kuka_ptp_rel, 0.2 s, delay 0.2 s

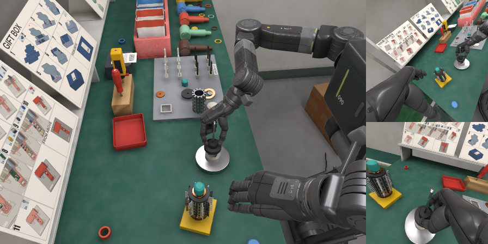R joints 85 30 -85 111 -132 70 -80, 489 18 103, 4 43 -90, 100 -8 0, 16, tips 15 25 124, 15 67 125, 7 45 63, -10 43 56, -22 42 51. L joints 94 64 -45 88 101 -100 4, 436 351 334, -9 -15 -98, -86 50 0, 96, tips 15 12 123, 21 -106 124, 4 -106 125, -13 -107 122, -28 -104 102. Torso joints 321. Base. Camera 594 593 840, -1 -67 -74, -100 6 -3

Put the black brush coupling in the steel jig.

R: PTP_REL {A1 -1.10, A2 0.49, A3 -0.30, A4 0.49, A5 -1.37, A6 -0.90, A7 0.69}
R: GRIP(0.9)
